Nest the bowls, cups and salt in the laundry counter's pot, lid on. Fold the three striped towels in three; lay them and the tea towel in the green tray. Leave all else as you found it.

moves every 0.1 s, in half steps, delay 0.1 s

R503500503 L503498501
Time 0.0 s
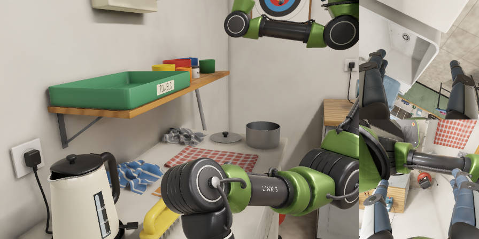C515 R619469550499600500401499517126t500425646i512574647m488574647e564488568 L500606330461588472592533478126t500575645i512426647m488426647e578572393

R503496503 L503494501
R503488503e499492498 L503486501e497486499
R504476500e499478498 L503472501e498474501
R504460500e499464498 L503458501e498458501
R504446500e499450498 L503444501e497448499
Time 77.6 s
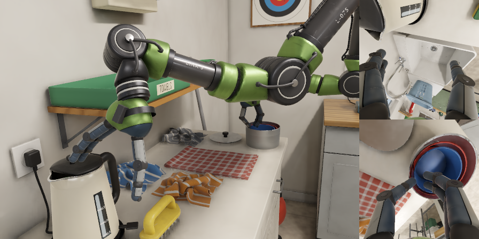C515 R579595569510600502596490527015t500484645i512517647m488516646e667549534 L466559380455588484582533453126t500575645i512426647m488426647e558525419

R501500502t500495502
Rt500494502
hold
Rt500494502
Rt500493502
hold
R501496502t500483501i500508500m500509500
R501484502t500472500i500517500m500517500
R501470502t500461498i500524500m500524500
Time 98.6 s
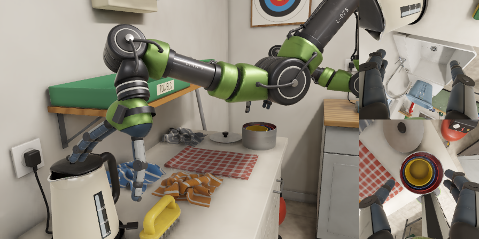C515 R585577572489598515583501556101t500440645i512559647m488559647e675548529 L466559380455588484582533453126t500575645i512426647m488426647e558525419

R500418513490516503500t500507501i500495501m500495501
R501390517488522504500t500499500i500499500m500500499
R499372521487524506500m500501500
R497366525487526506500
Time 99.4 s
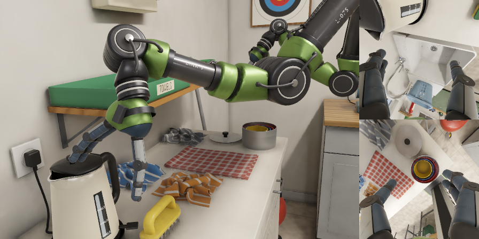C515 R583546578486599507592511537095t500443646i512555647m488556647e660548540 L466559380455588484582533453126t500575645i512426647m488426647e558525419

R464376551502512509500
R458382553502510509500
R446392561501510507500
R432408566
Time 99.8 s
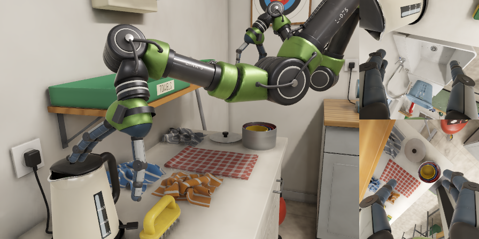C515 R576525587481598508594515531095t500443646i512556647m488556647e640542557 L466559380455588484582533453126t500575645i512426647m488426647e558525419

R416434574498504497500
R404460578495502491500
R395480580493502485500
R391490581492502483500
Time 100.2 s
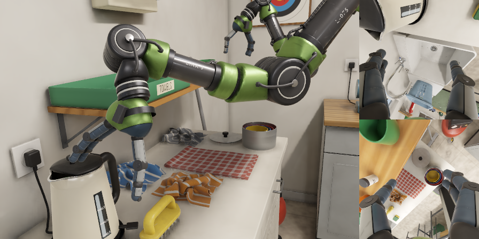C515 R563515598484598507595514528095t500443646i512556647m488556647e626532569 L466559380455588484582533453126t500575645i512426647m488426647e558525419

R391496578492500483500
R394500576493500485500
R402512567494500487500
R415522557496500488500
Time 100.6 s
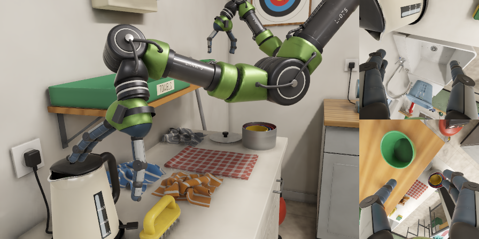C515 R548514609492600502596507527095t500443646i512556647m488556647e616522575 L466559380455588484582533453126t500575645i512426647m488426647e558525419

R434536542497500490500
R452544530498500494500
R471546518
R485544510499500498500
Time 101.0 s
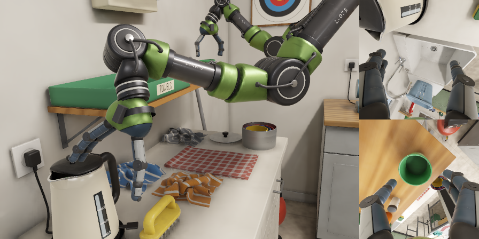C515 R536519617499600499596501527095t500443646i512556647m488556647e609514579 L466559380455588484582533453126t500575645i512426647m488426647e558525419

R494532505
R500524503
hold
hold
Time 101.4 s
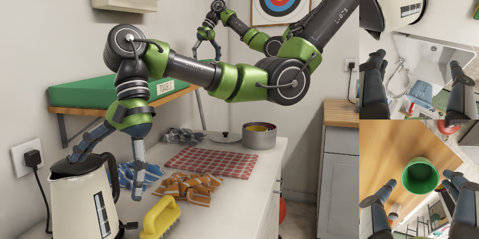C515 R534524618500600499596500527095t500443646i512556647m488556647e610514579 L466559380455588484582533453126t500575645i512426647m488426647e558525419

hold
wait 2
Rt500504500i500496500m500496500
hold
Ri500496500m500495500
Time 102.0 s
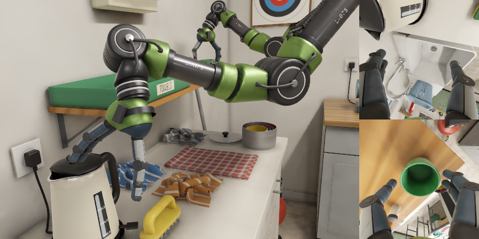C515 R534525618500600499596501527093t500445646i512555647m488554647e610515579 L466559380455588484582533453126t500575645i512426647m488426647e558525419

Rt500504500i500495500m500495500
Rt500504500i500495500m500495500
Rt500504500i500495500m500495500
Rt500504500i500495500m500495500
Rt500504500i500495500m500495500
Rt500504500i500495500m500495500
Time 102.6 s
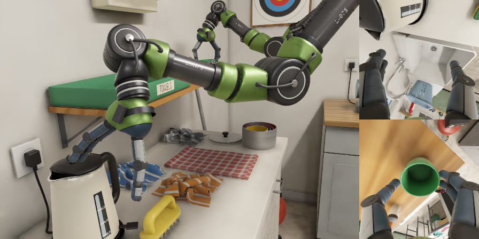C515 R534525618500600499596501527079t500451646i512547647m488547647e610515579 L466559380455588484582533453126t500575645i512426647m488426647e558525419

Rt500504500i500495500m500495500
Rt500499500i500499500m500501500
Rt500506500i500496500m500496500
Rt500512499i500492499m500491499
Rt500518498i500488499m500487499
Rt500516498i500488499
Rt500517498i500486499m500486499
Rm500485499
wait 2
R504490499
R509482498
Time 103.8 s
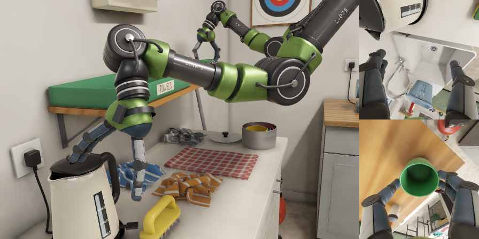C515 R534525618500600499596500527071t500455645i512544647m488544647e610515579 L466559380455588484582533453126t500575645i512426647m488426647e558525419

R515470493501500502500
R524466486502500503500
R542468472502500506500
R559476459505500509500
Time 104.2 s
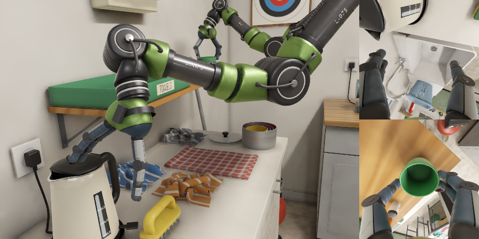C515 R536521617499600500596501527071t500455645i512544647m488544647e610515579 L466559380455588484582533453126t500575645i512426647m488426647e558525419

R576484448504500512500
R587490439506500513500
R592494435506500513500
R592498433506500513500
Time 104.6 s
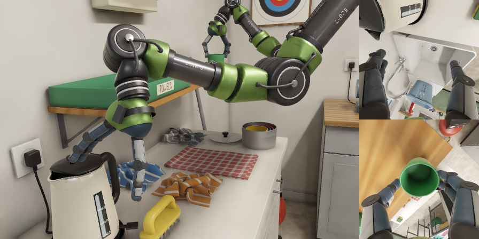C515 R548518608491600504596508527071t500455645i512544647m488544647e618525573 L466559380455588484582533453126t500575645i512426647m488426647e558525419

R591504431504500512500
R589510432506500511500
R588516431505500509500
R585522430503500508500
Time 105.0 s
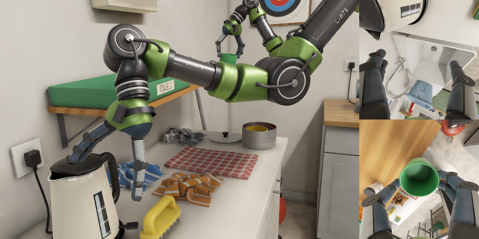C515 R561520597485599507595513527071t500455645i512544647m488544647e629535565 L466559380455588484582533453126t500575645i512426647m488426647e558525419

R578534434
R570550437
R559568446498500497500
R548582454497500492500
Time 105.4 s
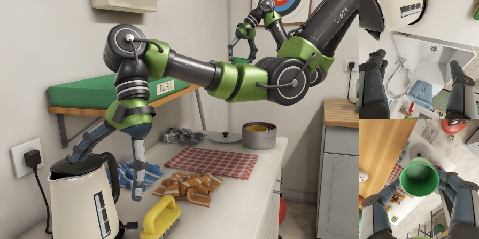C515 R572526586483598508595515527071t500455645i512544647m488544647e641542555 L466559380455588484582533453126t500575645i512426647m488426647e558525419

R539590459494500489500
R536594462493500488500
R534596463493500488500
R534596463494500489500
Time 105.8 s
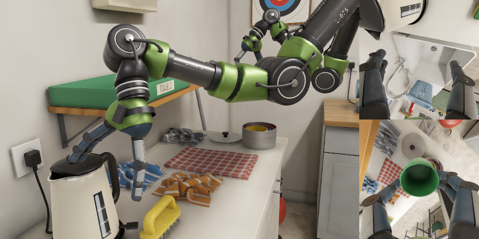C515 R577541580489599505596510527071t500455645i512544647m488544647e652547545 L466559380455588484582533453126t500575645i512426647m488426647e558525419

R530596466495500491500
R528596471495500491500
R523594477497500492500
R519594482497500492500
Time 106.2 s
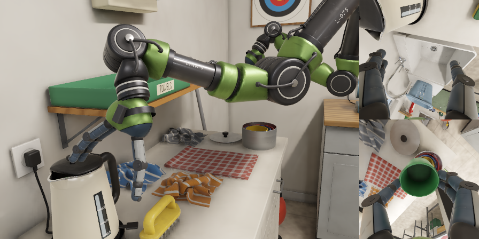C515 R581554575493600502596506527071t500455645i512544647m488544647e660548539 L466559380455588484582533453126t500575645i512426647m488426647e558525419

R514592486498500494500
R513592487498500494500
R511592489498500494500
R513590490496500495500
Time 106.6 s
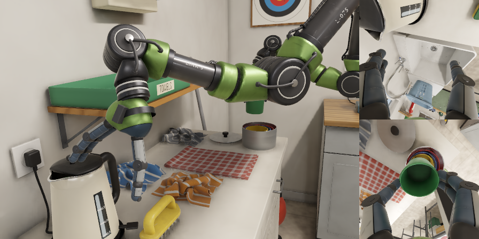C515 R582569573497600501596503527071t500455645i512544647m488544647e667549534 L466559380455588484582533453126t500575645i512426647m488426647e558525419

R511576491
R509558493498500497500
R508536497
hold
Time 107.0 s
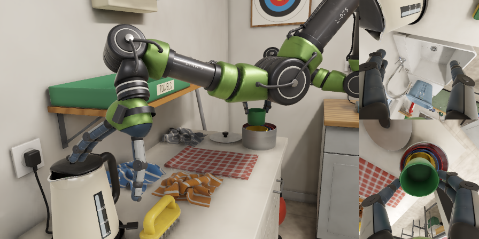C515 R584580571499600499596501527071t500455645i512544647m488544647e671549532 L466559380455588484582533453126t500575645i512426647m488426647e558525419

hold
hold
hold
R503504500
R506512501
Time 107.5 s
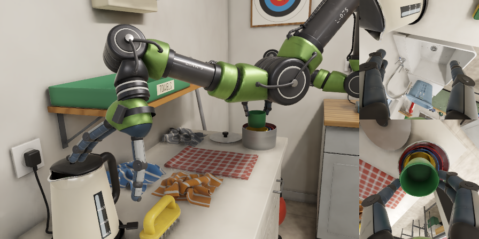C515 R584582571500600499596501527071t500455645i512544647m488544647e672549531 L466559380455588484582533453126t500575645i512426647m488426647e558525419

R506522501
R507530502
R507534502
R504536502
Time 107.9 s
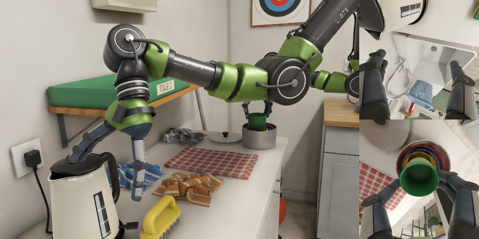C515 R584585571500600499596500527071t500455645i512544647m488544647e672548531 L466559380455588484582533453126t500575645i512426647m488426647e558525419

R504536502
R503536500501500502500
R503536500
R503536500
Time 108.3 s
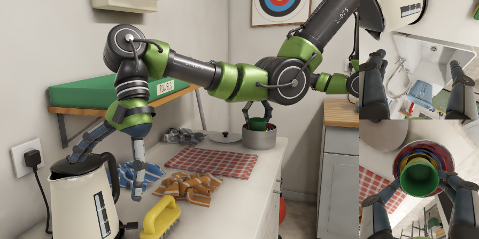C515 R584591571500600499596501527071t500455645i512544647m488544647e674548530 L466559380455588484582533453126t500575645i512426647m488426647e558525419

R503532500
R504524502
R504514502
hold
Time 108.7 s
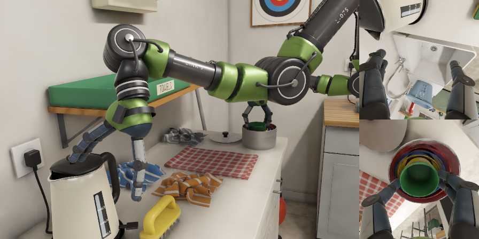C515 R584596571499600499596501527071t500455645i512544647m488544647e674548529 L466559380455588484582533453126t500575645i512426647m488426647e558525419

R503502500
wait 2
Rt500508500i500493500m500493500
Rt500501500i500500501m500500501
Rt500498500i500501500m500501500
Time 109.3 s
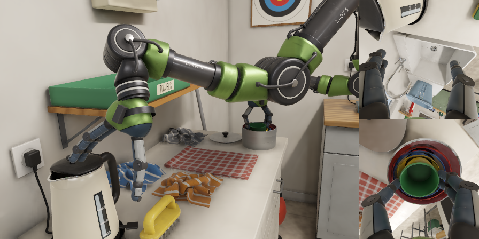C515 R584597571499600499596501527072t500455645i512544647m488544647e675548529 L466559380455588484582533453126t500575645i512426647m488426647e558525419

Rt500497500i500502500m500502500
Rt500496500i500503500m500503500
Rt500496500i500504500m500504500
hold
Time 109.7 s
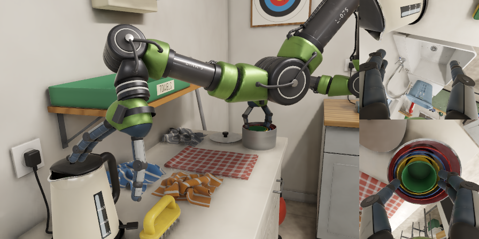C515 R584597571499600499596501527078t500451645i512547647m488547647e675548529 L466559380455588484582533453126t500575645i512426647m488426647e558525419

Rt500499500
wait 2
R501486502
R501470502
R501446502
R501432502
